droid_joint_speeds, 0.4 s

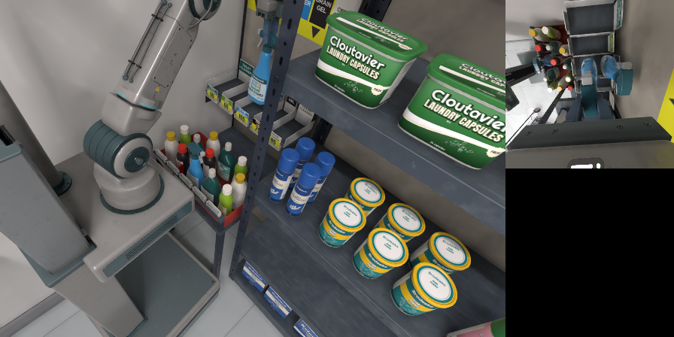R joints -5 37 0 54 -4 90 100, 666 38 618, -1 -7 -100, 100 -8 -1, 24. Torso joints 599. Base. Camera -126 -469 1000, 58 34 -75, 63 -77 14

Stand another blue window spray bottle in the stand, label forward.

[0.01, 0.12, 0.00, -0.17, 0.01, 0.06, -0.01, 1.00, 0.000, 0.000, 0.000, 0.000]
